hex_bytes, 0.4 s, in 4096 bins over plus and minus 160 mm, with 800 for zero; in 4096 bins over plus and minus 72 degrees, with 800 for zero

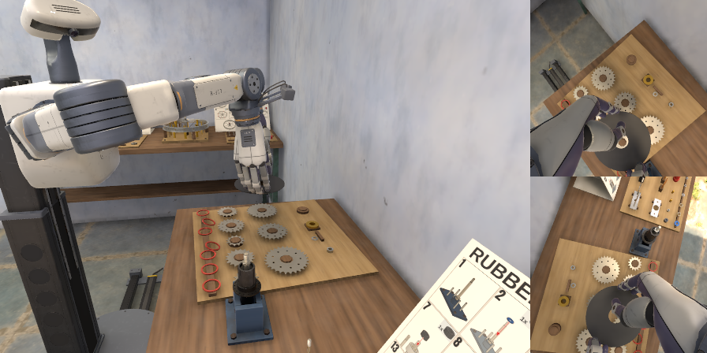R 2 275 758, 23 76 61, -5 64 -77, 32, tips 23 57 117, 21 99 126, 5 108 125, -13 106 121, -28 102 103. L 6 278 818, 20 71 -68, 1 -69 -72, 31, tips 24 -58 116, 21 -99 126, 5 -107 125, -13 -107 121, -28 -102 103. Base. Camera 526, 0 36 93, 100 0 0

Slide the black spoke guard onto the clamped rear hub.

7FB8078058087FF801B2B800800800800800800800800800800800800800800800800800800800800800B3580080080080080080080080080080080080080080080080377E7E2
